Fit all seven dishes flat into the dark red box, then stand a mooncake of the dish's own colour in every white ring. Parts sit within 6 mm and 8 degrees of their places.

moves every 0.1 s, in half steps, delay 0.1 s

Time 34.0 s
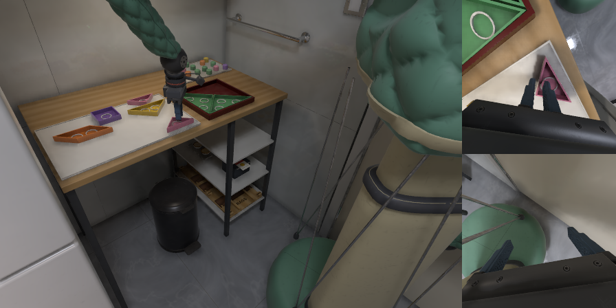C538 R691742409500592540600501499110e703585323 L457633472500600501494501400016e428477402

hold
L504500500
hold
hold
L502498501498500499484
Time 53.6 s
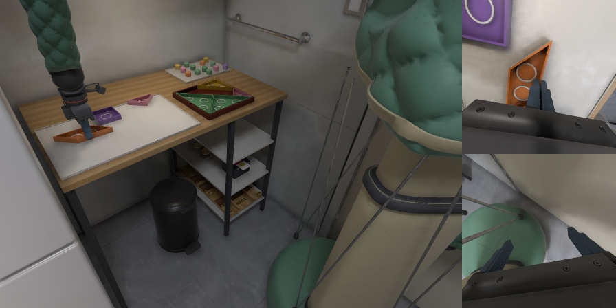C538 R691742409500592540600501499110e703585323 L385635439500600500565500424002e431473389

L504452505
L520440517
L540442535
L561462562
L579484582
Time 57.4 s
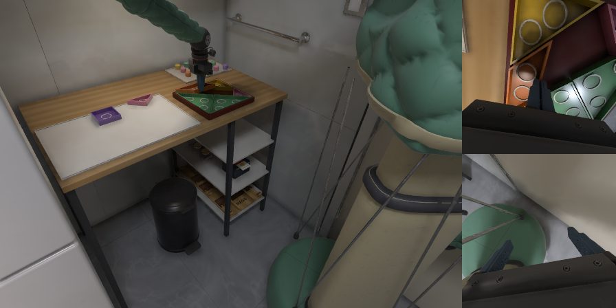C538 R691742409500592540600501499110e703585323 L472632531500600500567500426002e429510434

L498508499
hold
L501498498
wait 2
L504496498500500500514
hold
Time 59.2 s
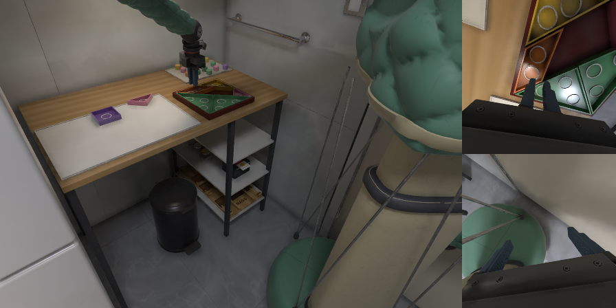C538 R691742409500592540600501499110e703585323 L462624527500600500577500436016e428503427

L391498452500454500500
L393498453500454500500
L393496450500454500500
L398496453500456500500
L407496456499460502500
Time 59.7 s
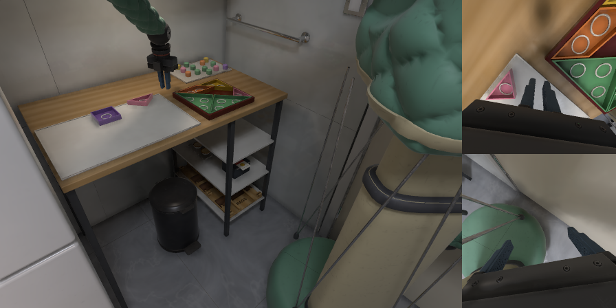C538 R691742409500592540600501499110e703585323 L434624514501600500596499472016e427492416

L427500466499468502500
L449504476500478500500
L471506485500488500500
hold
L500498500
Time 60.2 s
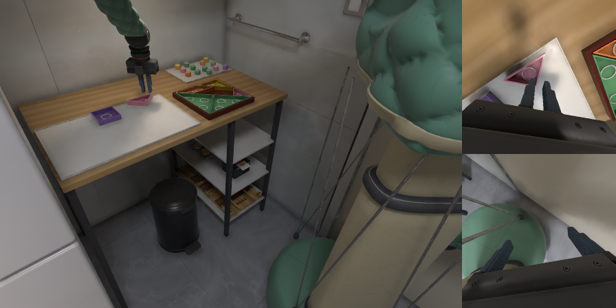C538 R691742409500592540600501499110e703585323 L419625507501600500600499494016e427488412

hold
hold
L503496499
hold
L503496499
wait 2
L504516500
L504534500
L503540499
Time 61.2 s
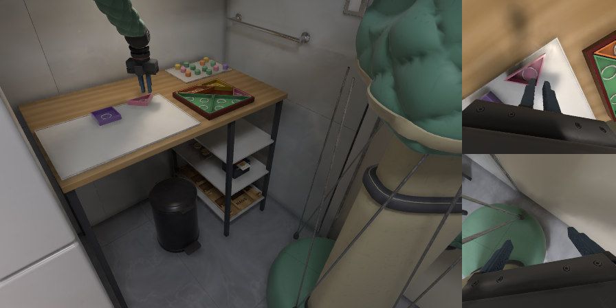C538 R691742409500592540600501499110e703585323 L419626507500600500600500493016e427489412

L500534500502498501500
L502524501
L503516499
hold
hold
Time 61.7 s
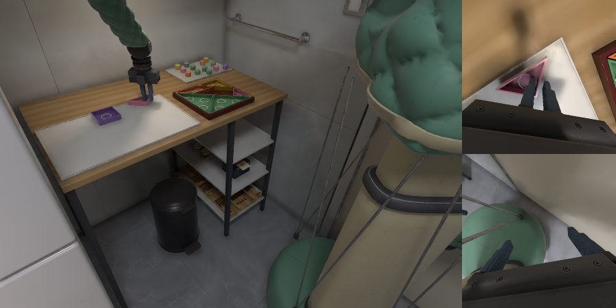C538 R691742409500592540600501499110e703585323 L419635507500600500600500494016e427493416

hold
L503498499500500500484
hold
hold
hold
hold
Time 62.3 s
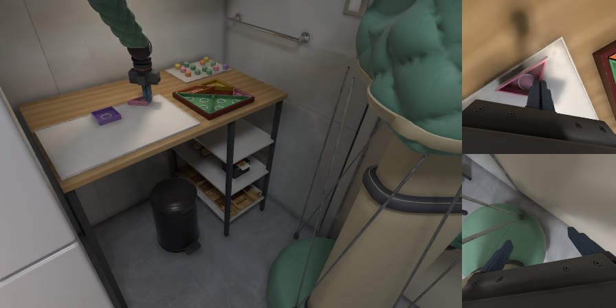C538 R691742409500592540600501499110e703585323 L419635507500600500600500494002e427494416

hold
L501484498
L501462498
L512442503
L532438510
L559450519
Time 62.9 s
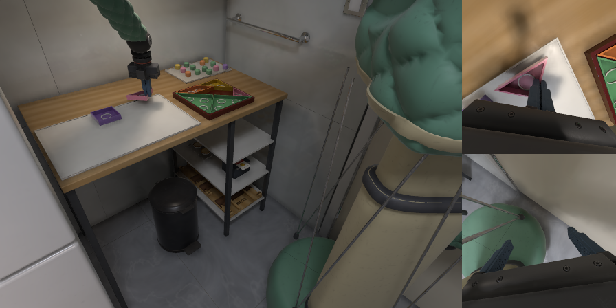C538 R691742409500592540600501499110e703585323 L420629507500600500600500494002e427490413

L584472527
L605492535
L615500538
L620498541
L624496542500498500500
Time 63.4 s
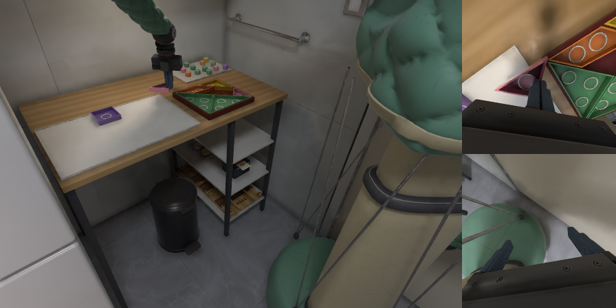C538 R691742409500592540600501499110e703585323 L445623516500600500600500494002e427492416

L625498540
L622496538
L614498535e508546553
L606500533e510542557
L584508527
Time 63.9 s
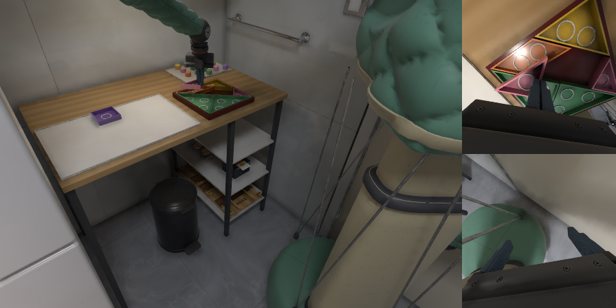C538 R691742409500592540600501499110e703585323 L475623526500600500600500495002e428504428

L560526517
L534528509
L513514501500498500500
L504500498
hold
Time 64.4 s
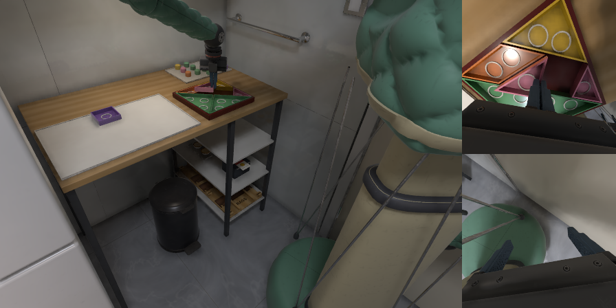C538 R691742409500592540600501499110e702585323 L486628530500600500600500495002e430512437

hold
hold
L504502498
L504508498
L502514497
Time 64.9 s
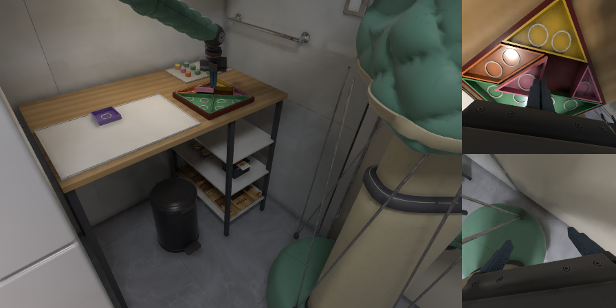C538 R691742409500592540600501499110e703585323 L486629530500600500600500496002e430512437

L501516498
L501518498
L501518498
L499514497
L501508498
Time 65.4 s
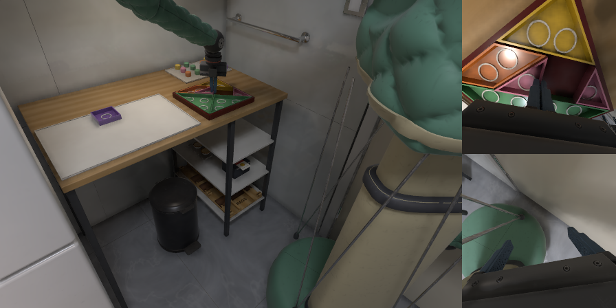C538 R691742409500592540600501499110e703585323 L486634530500600500600500496002e430514438

L501502498
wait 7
L501498498500500500514
hold
hold
hold
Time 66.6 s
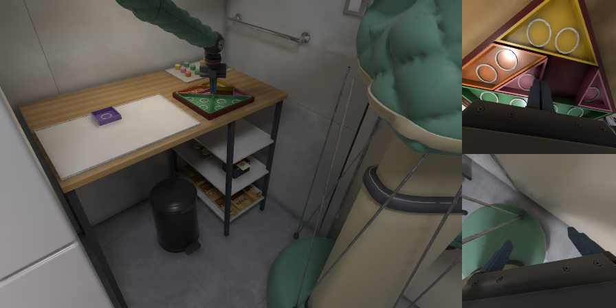C538 R691742409500592540600501499110e702585323 L486635530500600500600500496006e431515438

L502496497
hold
L501484498
L499462497
L486446489499496502500
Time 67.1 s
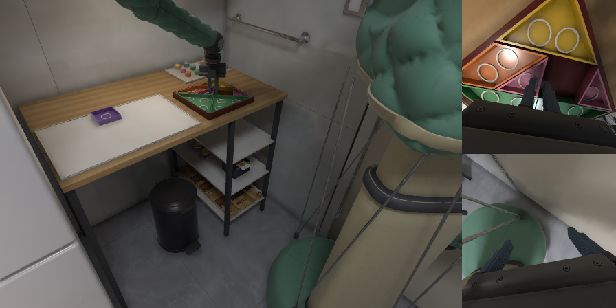C538 R691742409500592540600501499110e703585323 L486635530500600500600500496016e430514438

L463442476500492500500
L431454459500486500500
L406476446500480500500
L389492436500474500500
L378496432500472500500
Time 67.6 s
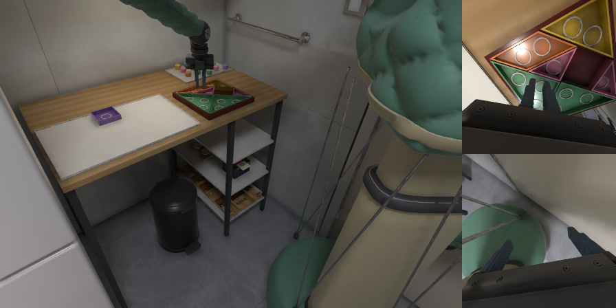C538 R691742409500592540600501499110e702585323 L470624521500600500600500508016e428502426

L374496430500472500500
L376496431500472500500
L374496430499472502500e501452447
L378498432499472502500e503460455
L375498432502472501500e504464458
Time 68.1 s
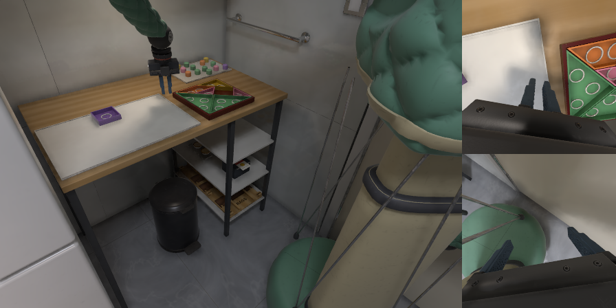C538 R691742409500592540600501499110e703585323 L437624502500600499595500533016e427487410

L373498429500472500500
L374496430500472500500
L374496430499472502500
L381496434499472502500
L397496443500476500500
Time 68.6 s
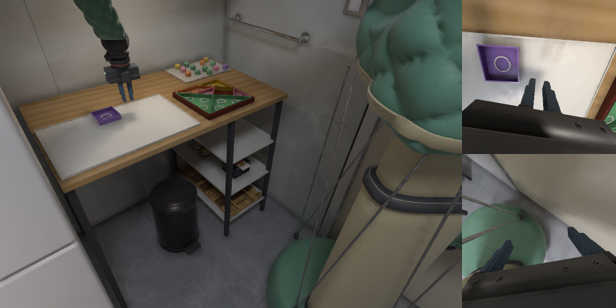C538 R691742409500592540600501499110e703585323 L406624486500600500585500553016e428478401

L416500454500480500500
L441504467499486502500
L468506483
L488502493
hold
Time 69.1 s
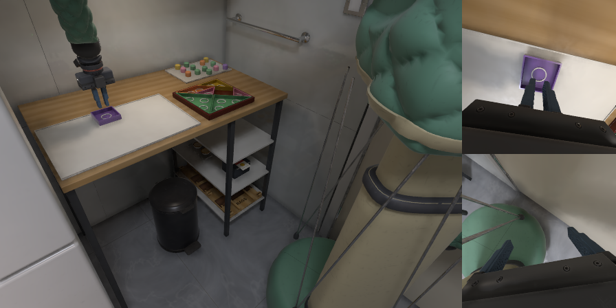C538 R691742409500592540600501499110e703585323 L386625475500600500575500566016e429477400

hold
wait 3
L502498504
hold
hold
hold
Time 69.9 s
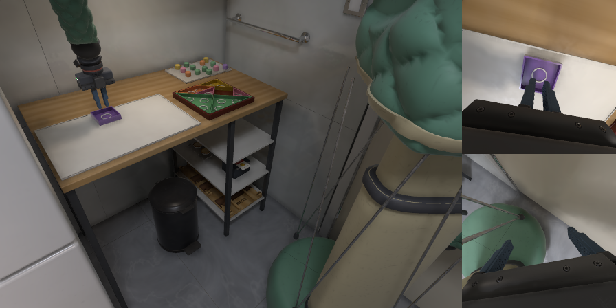C538 R691742409500592540600501499110e703585324 L386625475500600499575500566016e428477400

L502514501500498500532
L502532501
L503540502502500501500
L502534504
L502524501
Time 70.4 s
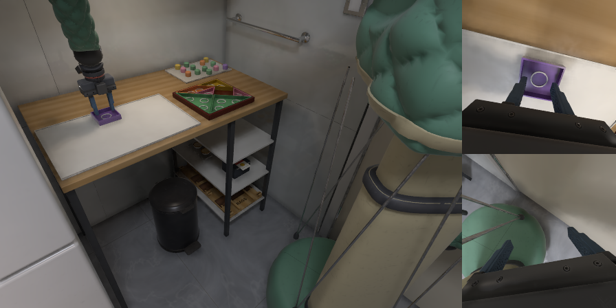C538 R691742409500592540600501499110e703585323 L386632475500600500575500566048e428481403

L502514501
L503506499
hold
hold
hold
L502496501500500500513
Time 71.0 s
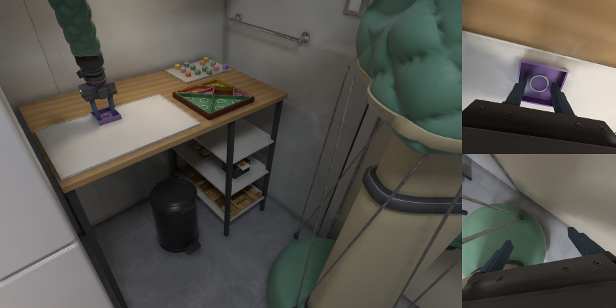C538 R691742409500592540600501499110e703585324 L386635475500600500575500566048e428483405

hold
hold
hold
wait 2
L504484500
L504462500
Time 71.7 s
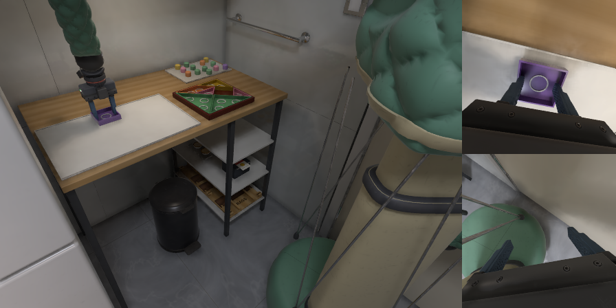C538 R691742409500592540600501499110e703585324 L386635475500600500575500566058e428483405

L513444505500502500500e504482474
L532438517500506500500
L560452531500512500500
L587476545500518500500
L611494559498522499500
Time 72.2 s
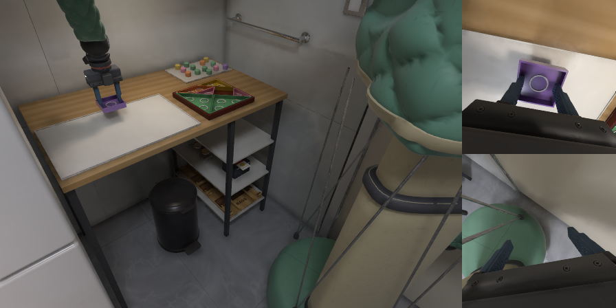C538 R691742409500592540600501499110e703585323 L393624478500600500578500563058e429477399

L622500566498522499500
L627498569500524500500
L629498565500526500500
L634498568500526500500
L630496566500524500500
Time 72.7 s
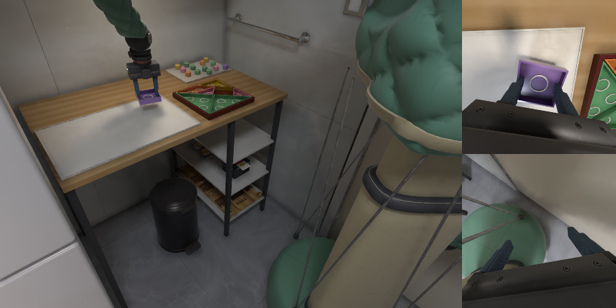C538 R691742409500592540600501499110e703585323 L427623496500600500590500543058e428481404

L630496566501524498500
L629498565501526498500
L631498569500526500500
L629496568500526500500
L629496565500526500500
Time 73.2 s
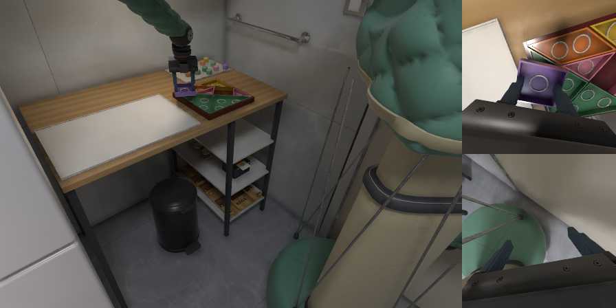C538 R691742409500592540600501499110e703585323 L460623514500600500598500521058e427493417

L627498564500524500500e509562575
L626500561498524499500e513564580
L612498558500522500500
L594510545500518500500
L561524530500512500500
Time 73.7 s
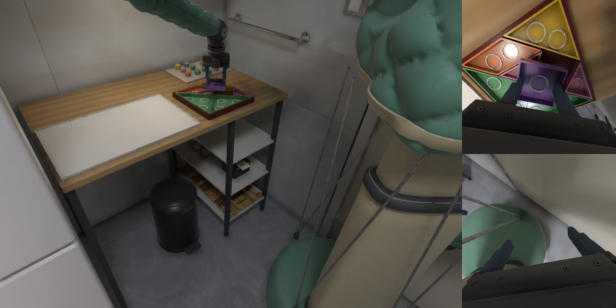C538 R691742409500592540600501499110e703585323 L491624530500600500600500500058e430510436

L535526516
L516514505
hold
hold
hold
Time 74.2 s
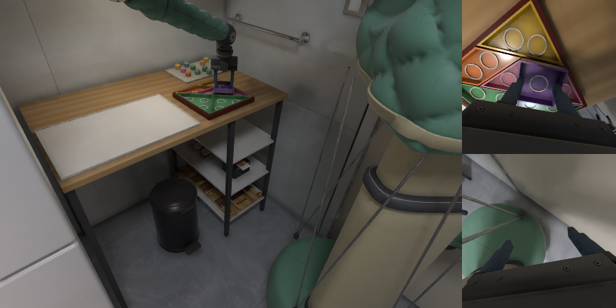C538 R691742409500592540600501499110e702585323 L497628534500600499600500496058e432517443

hold
L502496497
hold
L500494496
hold
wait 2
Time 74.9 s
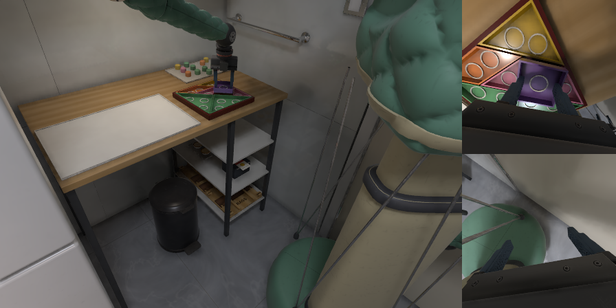C538 R691742409500592540600501499110e702585323 L497628533500600499600500496058e432517443

L503504499500502500500
L503510499
L503514499
L503514499
L502516497
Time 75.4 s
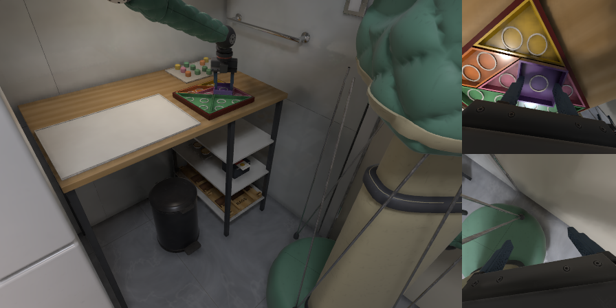C538 R691742409500592540600501499110e702585323 L497631534500600499600500495058e432518444

L502516497
L503514499
L503508499
L501504498
hold
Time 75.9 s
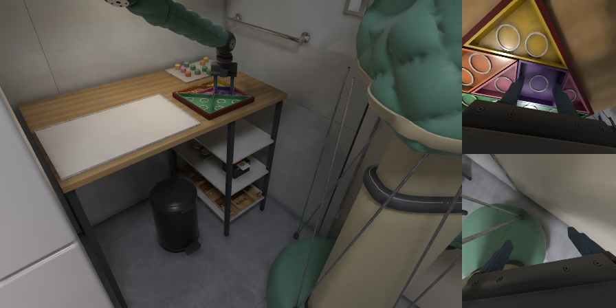C538 R691742409500592540600501499110e702585323 L497635533500600499600500495058e433520445

hold
L501498498500500500490
hold
hold
hold
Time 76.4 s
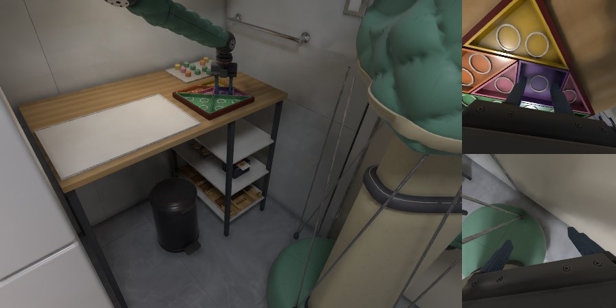C538 R691742409500592540600501499110e702585323 L497635533500600500600500495048e433520445

L503482499
L503460499
L496446514
L489444538
L480456569
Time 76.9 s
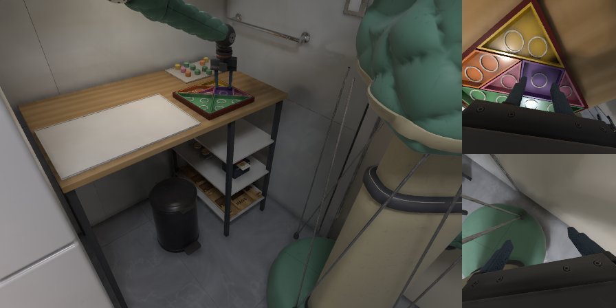C538 R691742409500592540600501499110e702585323 L496628536500600500600500495048e432518444

L471478595e513510548
L466492612
L461496624
L460498621
L459496623502500501500
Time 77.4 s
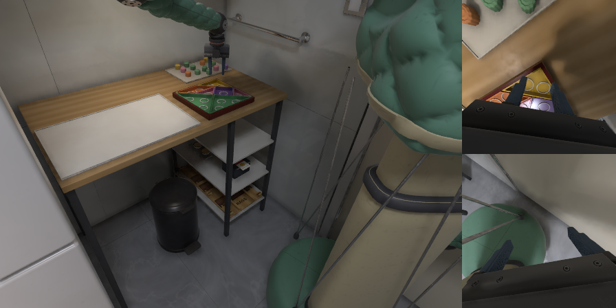C538 R691742409500592540600501499110e702585323 L489624560500600499600500495048e436522456

L463494617
L467496606
L472498586e535516563
L482502557
L489502531
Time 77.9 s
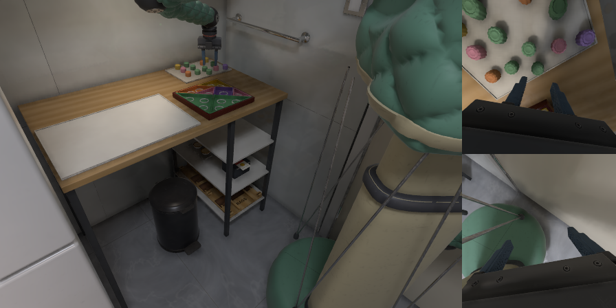C538 R691742409500592540600501499110e702585323 L478624590500600499600499495048e446529474

L497500512
hold
hold
L502512497502500501492
L501528498
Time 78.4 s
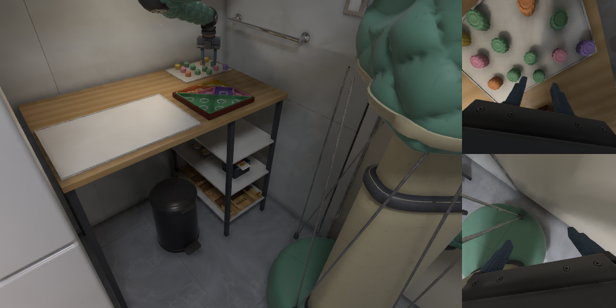C538 R691742409500592540600501499110e702585323 L477625593500600500600500495048e448530477

L503532499
L503526499
L504518498
L502508497
L501500498
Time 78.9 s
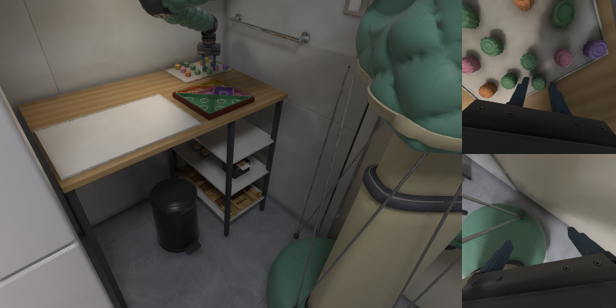C538 R691742409500592540600501499110e702585323 L477633593500600500600500495040e449533478

hold
hold
L501496498500500500491
hold
hold
hold
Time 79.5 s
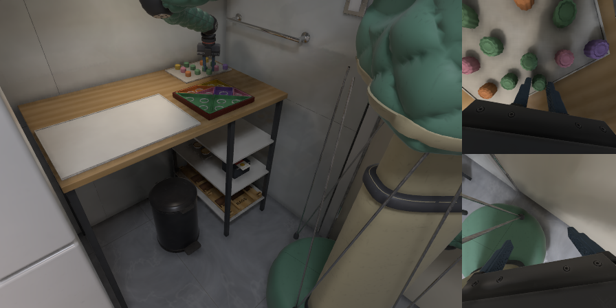C538 R691742409500592540600501499110e702585323 L477633593500600500600500495031e449533478

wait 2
L504496498500500500496
hold
L503484499
L501460498
L504444486
